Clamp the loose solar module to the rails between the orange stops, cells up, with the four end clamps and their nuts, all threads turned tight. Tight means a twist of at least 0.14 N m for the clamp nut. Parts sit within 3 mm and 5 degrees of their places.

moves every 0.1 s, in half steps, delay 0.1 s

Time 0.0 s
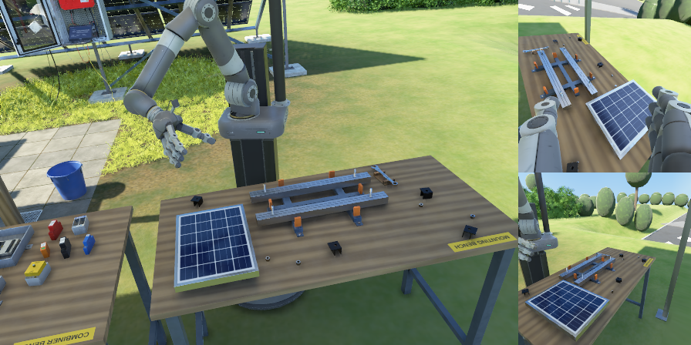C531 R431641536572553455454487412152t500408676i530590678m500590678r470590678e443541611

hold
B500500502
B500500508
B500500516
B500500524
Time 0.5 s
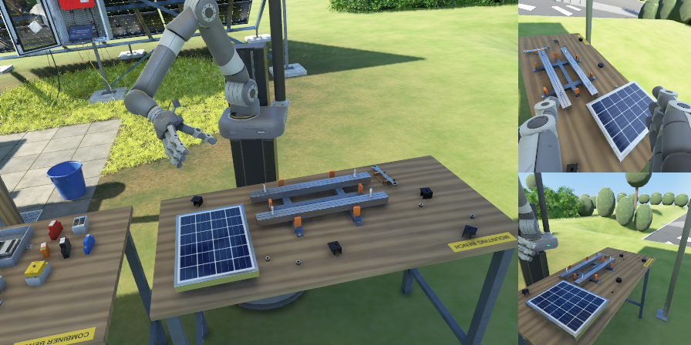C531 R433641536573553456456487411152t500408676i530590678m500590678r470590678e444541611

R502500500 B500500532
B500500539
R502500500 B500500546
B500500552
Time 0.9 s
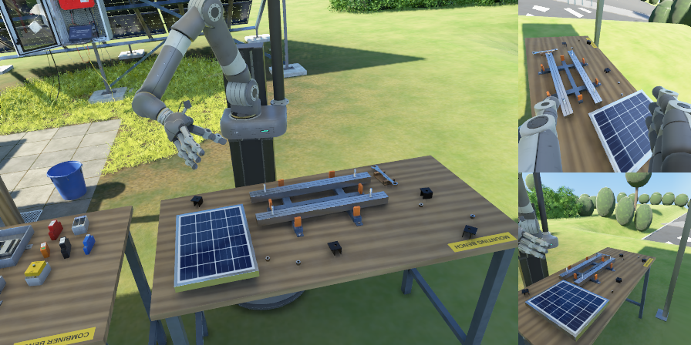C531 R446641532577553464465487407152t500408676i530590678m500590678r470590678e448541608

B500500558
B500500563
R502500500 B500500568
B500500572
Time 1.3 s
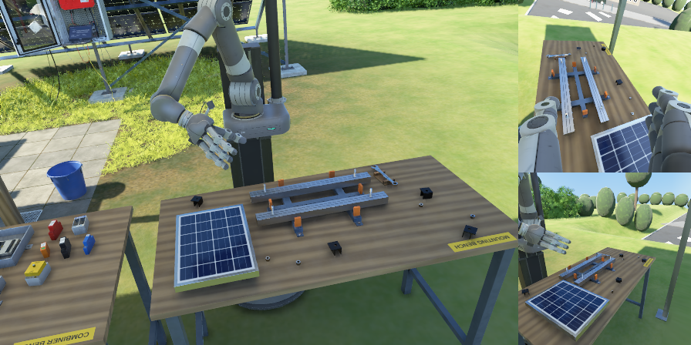C531 R469641530582553478483487402152t500408676i530590678m500590678r470590678e457541605

B500500576
B500500579
B500500581
B500500582
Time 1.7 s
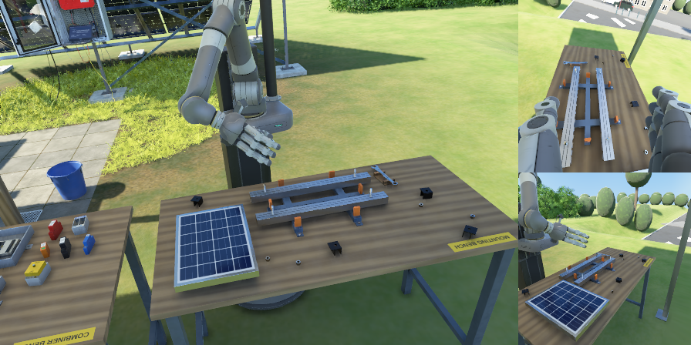C531 R499642533585553498506487401152t500408676i530590678m500590678r470590678e469541603

B500500582
B500500582
B500500581
B500500579
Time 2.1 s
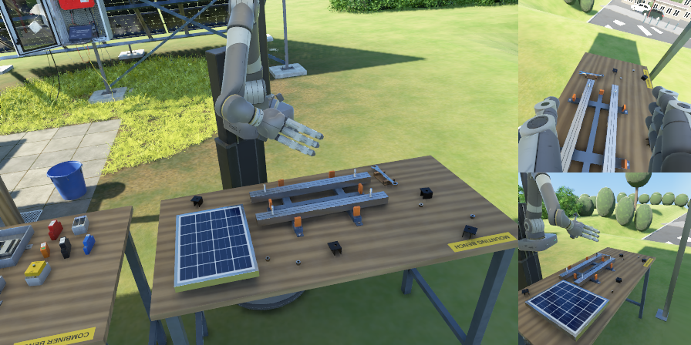C531 R533642546582553522533487407152t500408676i530590678m500590678r470590678e486541605

B500500576
B500500573
B500500569
B500500565
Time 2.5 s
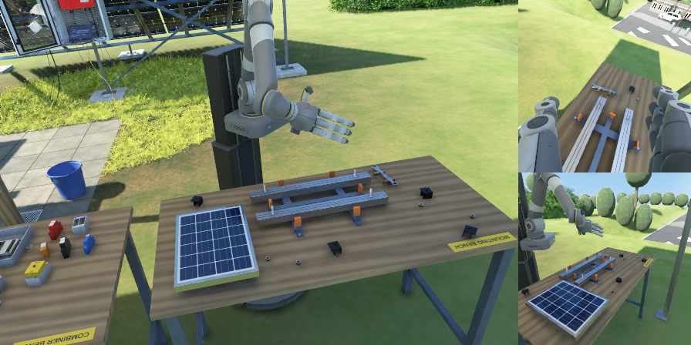C531 R556642562575553540554487417152t500408676i530590678m500590678r470590678e497541610

B500500559
B500500553
B500500546
B500500540
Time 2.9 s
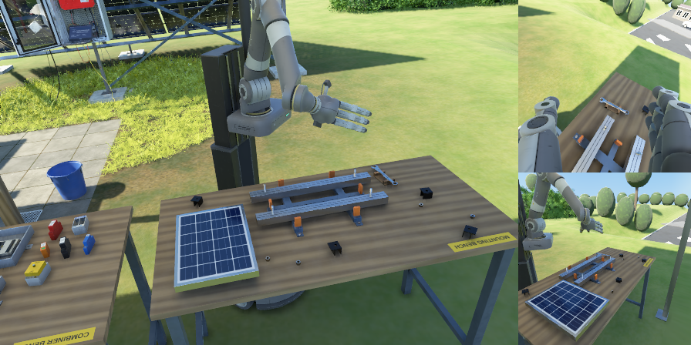C531 R571642578567553552567487427152t500408676i530590678m500590678r470590678e505541615

R498500499 B500500533
B500500525
B500500517
R500498498 B500500509
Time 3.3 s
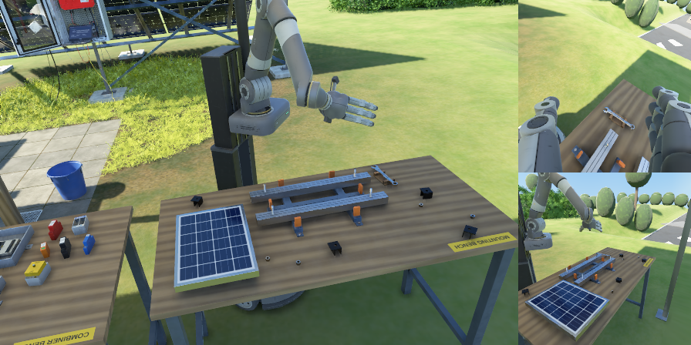C531 R576642585563553557572487432152t500408676i530590678m500590678r470590678e507541617

B497500504
B486500505
B471500510
R493498504 B457499515
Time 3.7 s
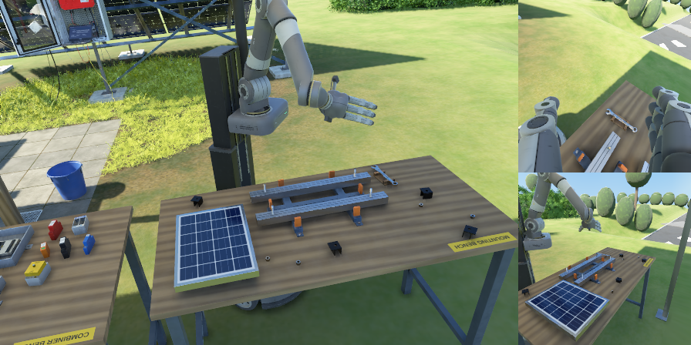C531 R573642590562553559574487434152t500408676i530590678m500590678r470590678e503541621

B448499519
B446499518
B451499517
B461500514
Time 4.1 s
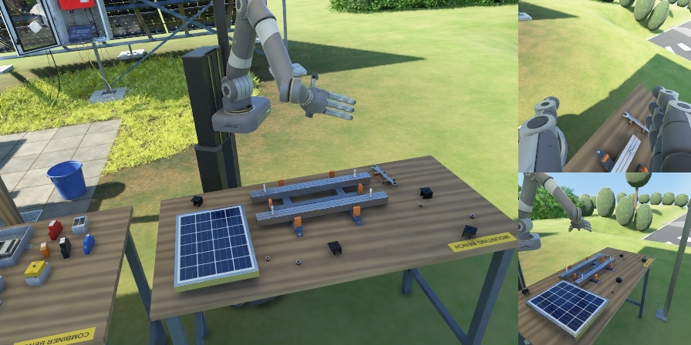C531 R556641603559553561577487437152t500408676i530590678m500590678r470590678e489541629

B475500509
B490500504
hold
hold
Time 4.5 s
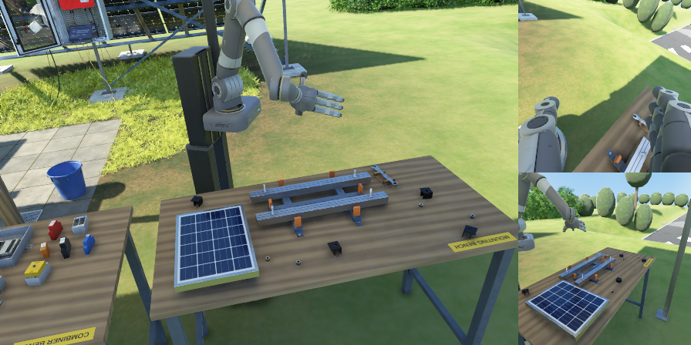C531 R549641609558553562578487439152t500408676i530590678m500590678r470590678e478541634

hold
hold
hold
hold
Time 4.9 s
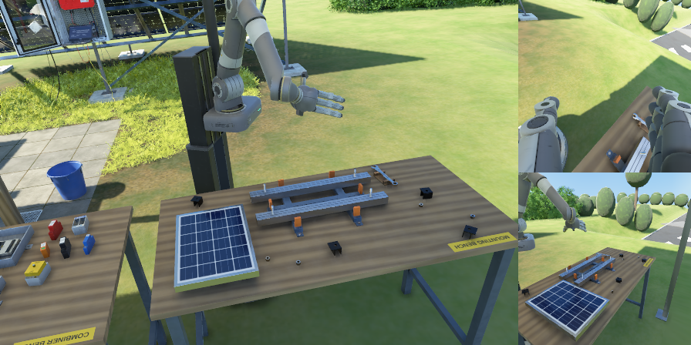C531 R550641609557553563578487439152t500408676i530590678m500590678r470590678e479541634

hold
R498500499t500501500i500499500m500499500r500499500
R492504485501502506500t500509500i500491500m500491500r500491500
R483506469501504514500t500512500i500488500m500488500r500488500
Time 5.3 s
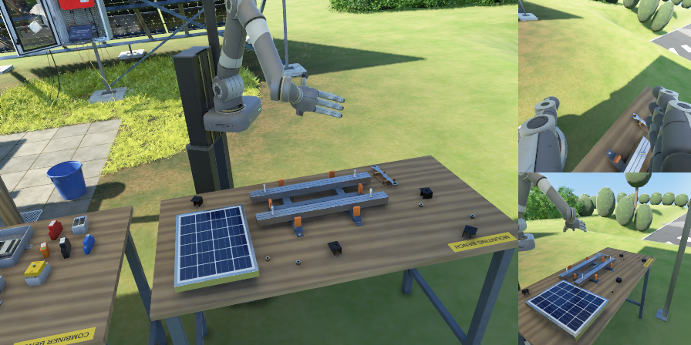C531 R549642608557553563578487439152t500408676i530589678m500589678r470589678e479541634

R472510449502510528500t500511500i500489500m500489500r500489500
R461512431503516540500t500509499i500490499m500490499r500490499
R451512415503522555500t500507499i500489499m500489499r500489499
R444514402501528567500t500507499i500489499m500489499r500489499
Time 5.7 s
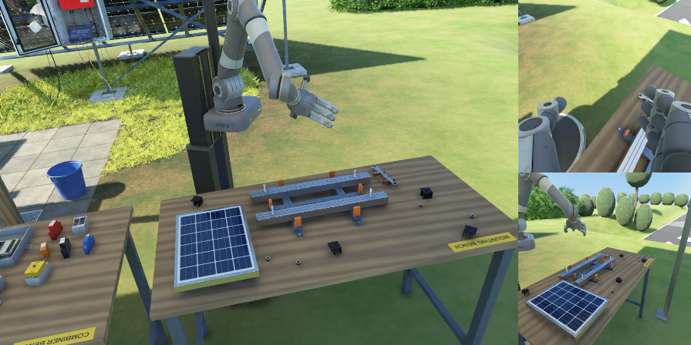C531 R542644596548565559573508432129t500422676i530574678m500574678r470574678e480543631

R443512398498536572500t500506500i500488500m500488500r500488500
R445514398493540576500t500507500i500487500m500487500r500487500
R446514400489544576500t500508500i500487501m500487501r500487501
R446514402484548574500t500509500i500487500m500487500r500487500e562538485
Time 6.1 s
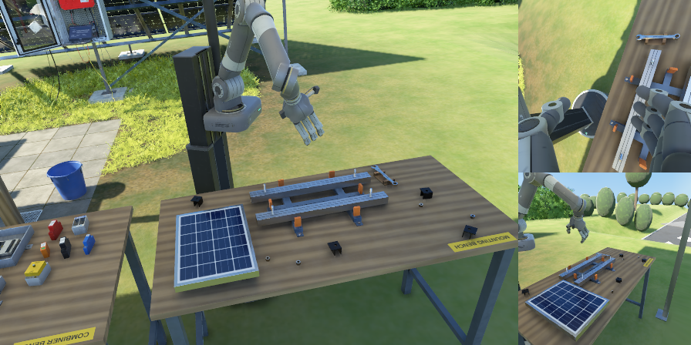C531 R529647573521585548537538415108t500428676i530560678m500560678r470560678e487547627

R449516403478550571500t500510500i500488500m500488500r500488500
R449518405473550570500t500510500i500488500m500488500r500488500
R450520407468550567500t500511500i500488500m500488500r500488500
R450522407464550564500t500511500i500488500m500488500r500488500
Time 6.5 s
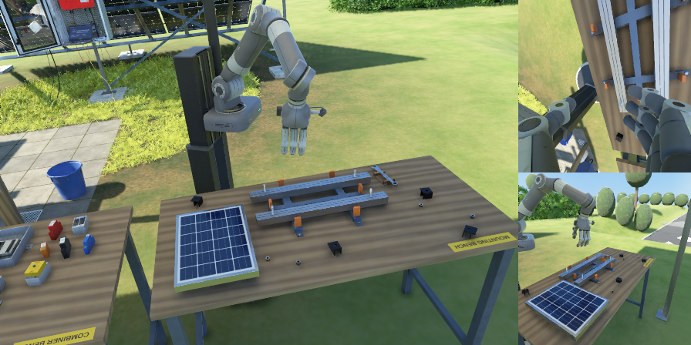C531 R515652549484594529476525406081t500440676i530544678m500544678r470544678e505560622

R450526407457550561500t500511500i500495500m500495500r500495500
R450530407452548558500t500511500i500495500m500495500r500495500
R450536407449546555500t500512500i500497500m500497500r500497500
R449540405446544552500t500512500
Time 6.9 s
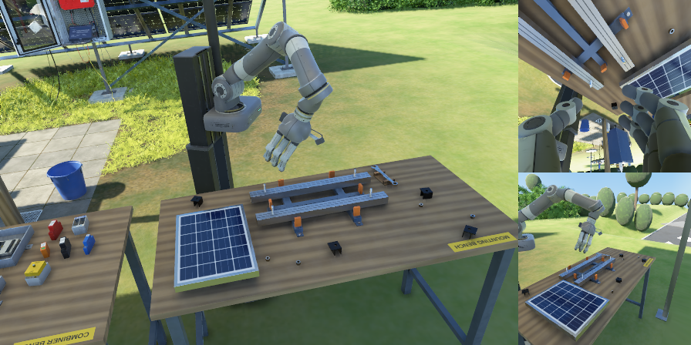C531 R504657531454588513444483419063t500450676i530537678m500537678r470537678e516573618

R449546405441540547500t500507500i500499500m500499500r500499500
R447554406438534543500t500505499i500496499m500496499r500496499
R448562409441530538500t500503500i500499500m500499500r500499500e517616457
R448568411445526536500t500505499i500498500m500498500r500498500e497618451
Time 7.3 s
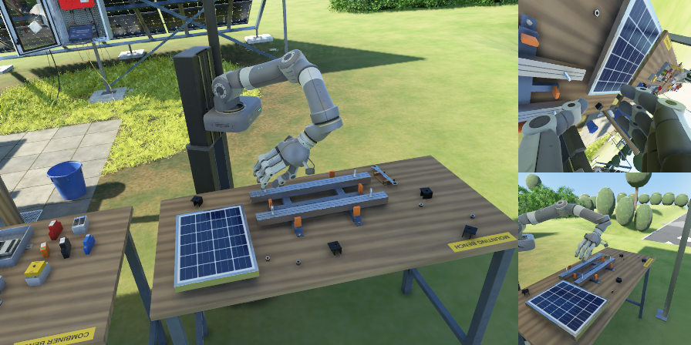C531 R491668507426567495440430461051t500460676i530534678m500534678r470534678e526605606

R456568424453518527500t500512497i500495499m500495499r500495499
R463562439463510519500t500502500i500499500m500499500r500499500
R476548458476506512500i500501500m500501500r500501500
R483534473485502508500
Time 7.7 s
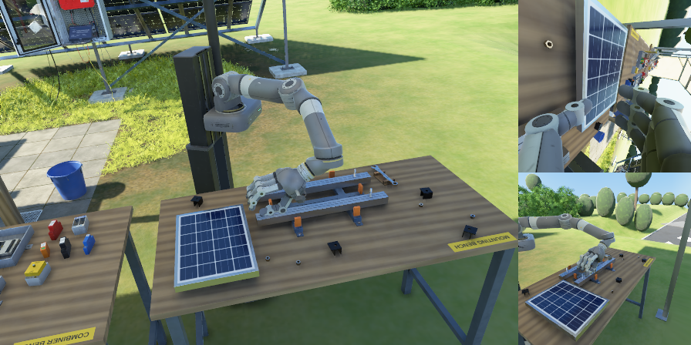C531 R483681494415551488450414489044t500465675i530532678m500532678r470532678e522625597

R491518486t500498501
hold
R500500502500500498500
hold
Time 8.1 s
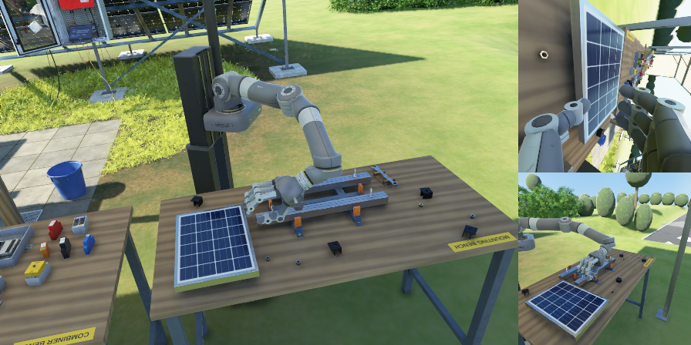C531 R481683492414550487451413492047t500463676i530534678m500534678r470534678e521628596

R500502500
R502512500
R506526499
R510546498498498500500
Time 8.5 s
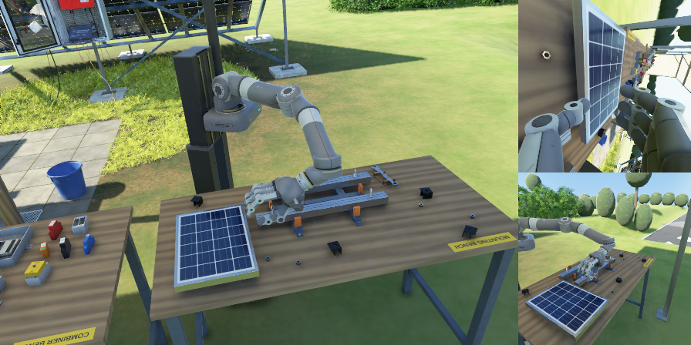C531 R482685492415550487450414492047t500463676i530534678m500534678r470534678e521628596

R510562498
R507564496
R499560496
R485544495
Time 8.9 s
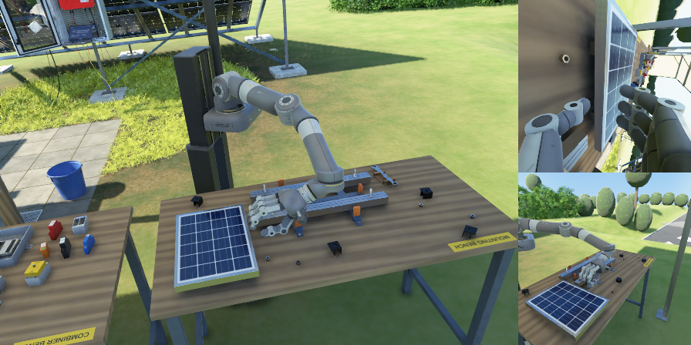C531 R484698491414550486451413492047t500463676i530534678m500534678r470534678e518636594

R470528495
R466514494500498498500
R466506494t500504500i500497500m500497500r500497500
R470500495t500505500i500496500m500496500r500496500
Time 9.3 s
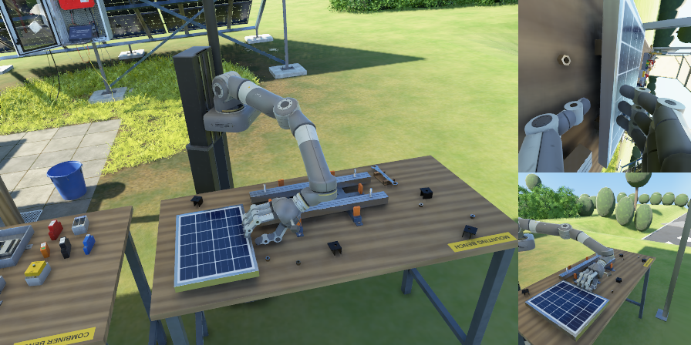C531 R477703490415550485450413492047t500463676i530534678m500534678r470534678e517639592

R470500495t500505500i500496500m500496500r500496500
R472500494t500505500i500496500m500496500r500496500
R474500496t500505500i500496500m500496500r500496500
R485498497t500505500i500496500m500496500r500496500
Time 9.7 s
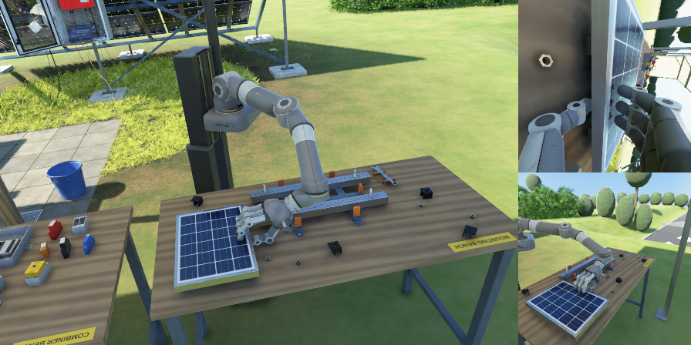C531 R471703489415550485450414492037t500468676i530529678m500529678r470529678e517638592

Rt500501500i500496500m500496500r500496500
Rt500500499i500496500m500496500r500496500
Ri500496500m500496500r500496500
Ri500496500m500496500r500496500
Rt500501500i500496500m500496500r500500501
Rt500504499i500499500m500499500r500499500
R500494500t500515496i500495498m500495498r500494498
R498486500t500525491i500490496m500490496r500488495
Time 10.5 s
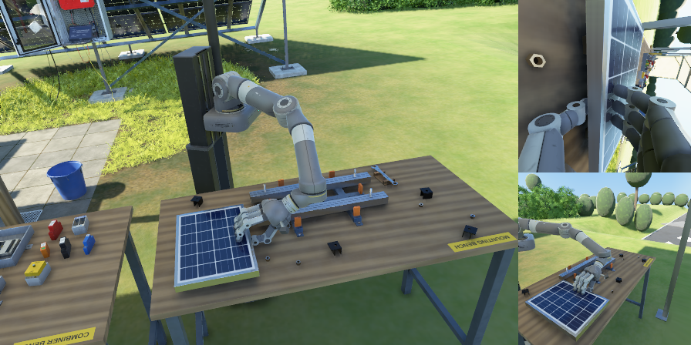C531 R470703489415550485451413492032t500468676i530523678m500523678r470524678e517637592

R498468500t500528490i500488496m500488496r500487496
R496454501i500487496m500487496r500487496
R489442498m500487496r500487496
R485430497i500487496m500487496r500487496
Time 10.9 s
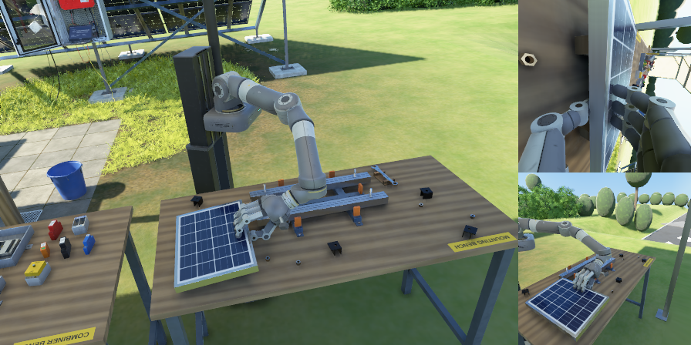C531 R469696489415550485451413492023t500474674i530520677m500520677r470521677e518632593

R477420497501500498500
R469418497503500493500
R462424495503500485500
R455430492504500474500
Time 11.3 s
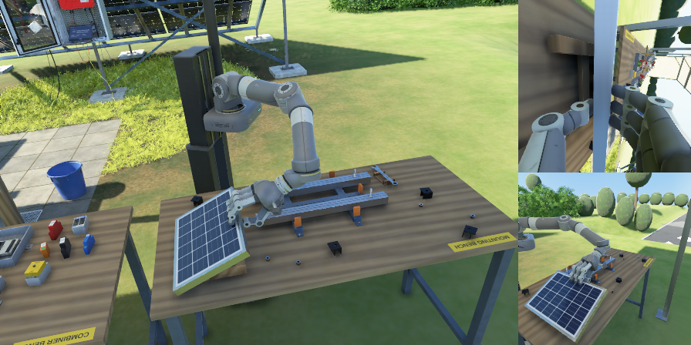C531 R463680488417554485447416491020t500475674i530518677m500518677r470518677e518618594

R451434491505500468500
R447438492505500468500
R442442491505500468500
R436444490505500468500
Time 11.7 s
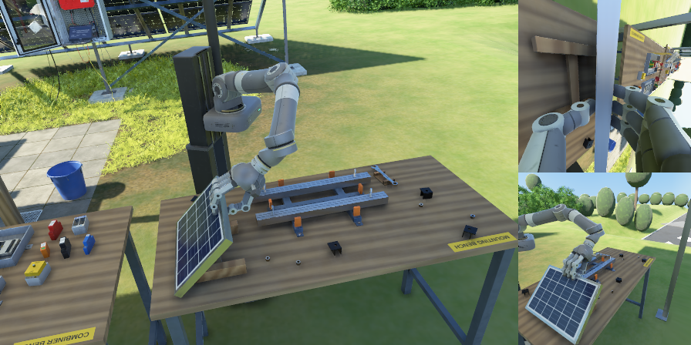C531 R453669486429570488431428488019t500476674i530518677m500518677r470518677e510602591

R428446490505500468500
R425452489505500470500
R423458487503500470500
R425460487504500472500
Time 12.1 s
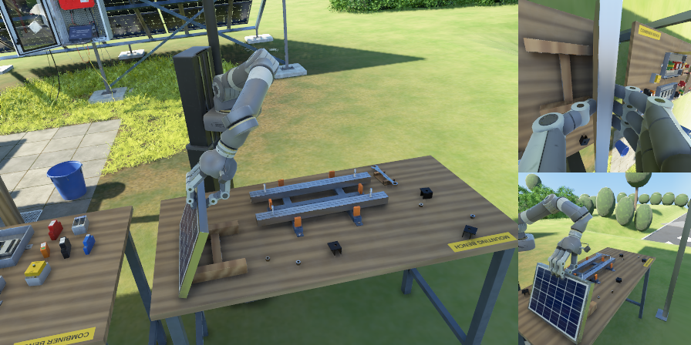C531 R438659483449585491416448485019t500476674i530518677m500519677r470519677e492589586

R440452491504500481500
R462442497502500489500
R485438499499500496500
R499440502t500521492i500487495m500487495r500487495
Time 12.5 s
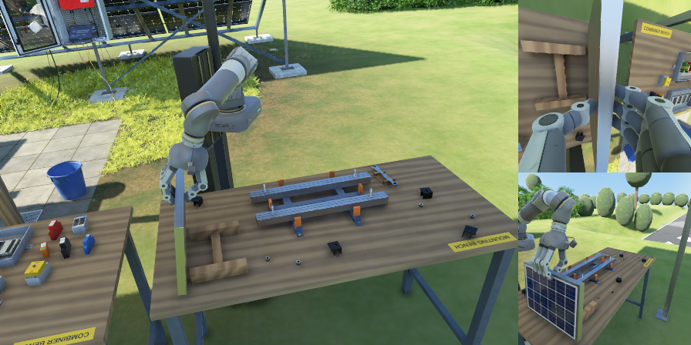C531 R425651481463593494409463484020t500476674i530519677m500519677r470519677e475585582

R502454501
R500466502
R500478502
hold
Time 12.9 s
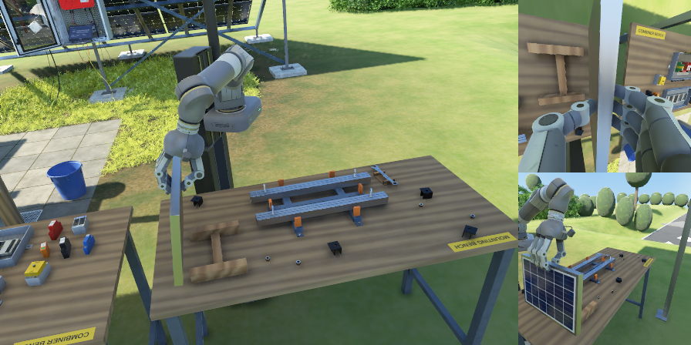C531 R425642481464593493408463484020t500475674i530518677m500518677r470518677e472583582

hold
hold
hold
hold
hold
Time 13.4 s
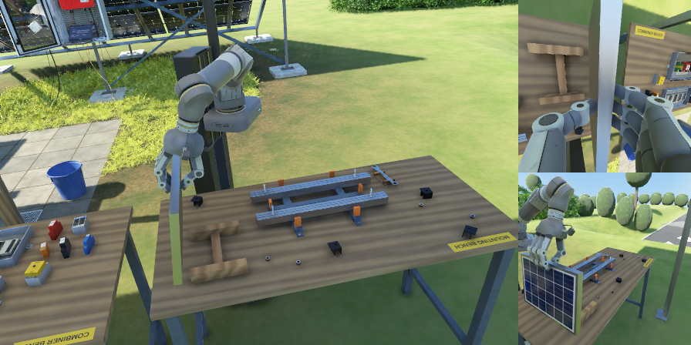C531 R425641481464593494408463484020t500475674i530518677m500518677r470518677e472583582

R501492504
hold
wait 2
R500490502
R500482502e506492501
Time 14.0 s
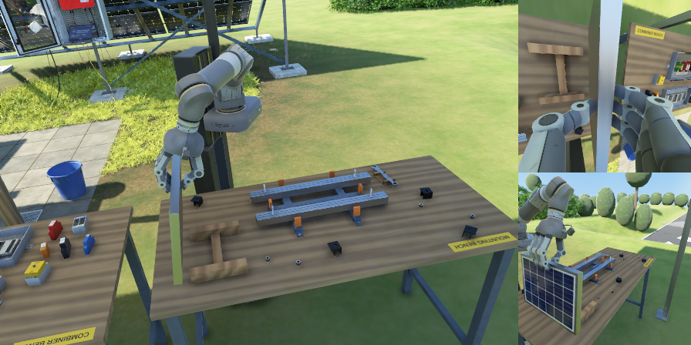C531 R425641481464593494408463484020t500475674i530518677m500518677r470518677e472583582

R501468504e506476501
R503452503e502462501
R500444502e498458500
R500444502e498456500
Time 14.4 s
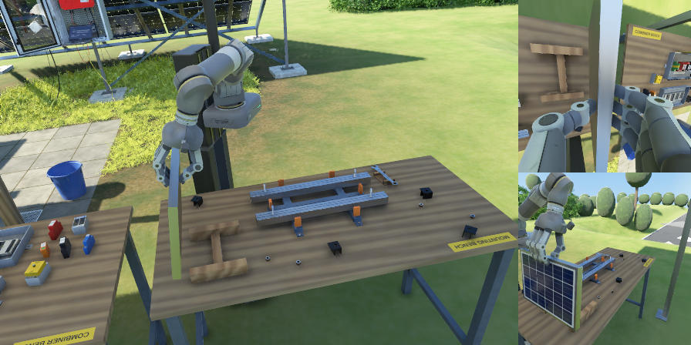C531 R425634481464593493408463484020t500475674i530518677m500518677r470518677e472578582

R500452502e500458502
R503464503e504462501
Re506480501
R500492502
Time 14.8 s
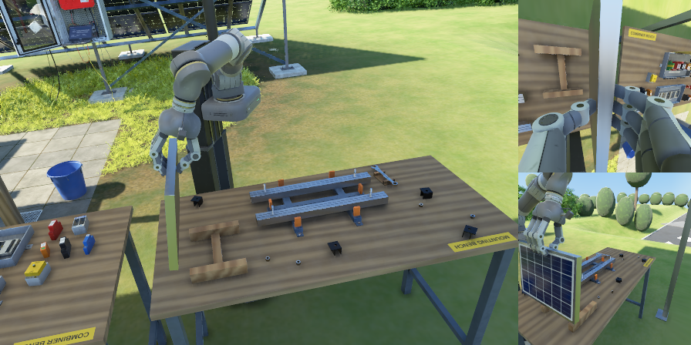C531 R425626481464593493408463484020t500475674i530518677m500518677r470518677e472569582

hold
hold
R501490504499500502500
R503488503499498502500
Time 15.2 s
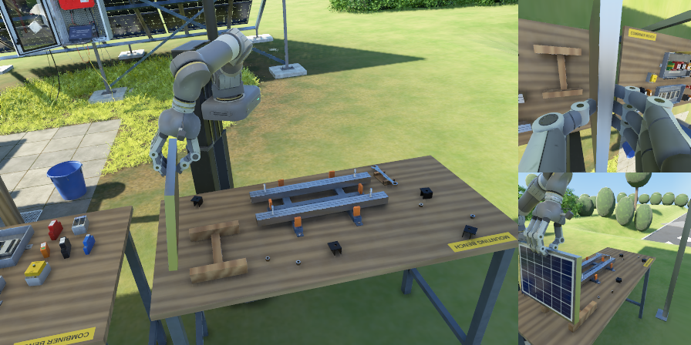C531 R425627481464593493408463484020t500475674i530518677m500518677r470518677e472569582

R507480504500494502500
R514470509500490502500
R533464519498480500500
R556466528500472500500
